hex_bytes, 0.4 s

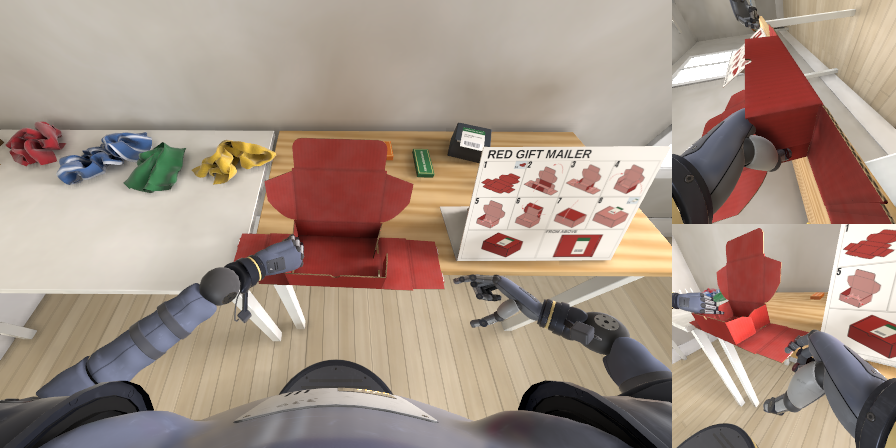R 310 595 196, -75 66 -2, -22 -21 95, 57, tips 15 -2 124, 15 96 125, 6 44 74, -10 40 66, -21 39 59. L -112 586 343, 6 52 85, -100 7 2, 0, tips 12 -41 124, 17 -51 126, 6 -45 63, -10 -43 56, -22 -42 51. Base. Head 0 55. Camera 1430, 0 82 58, 100 0 0

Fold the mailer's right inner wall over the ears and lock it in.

70D77891263A99B947671800800800800800800800800800800800800800800800800800800800800800FFF800800800800800800800800800800800800800800800800800800800800
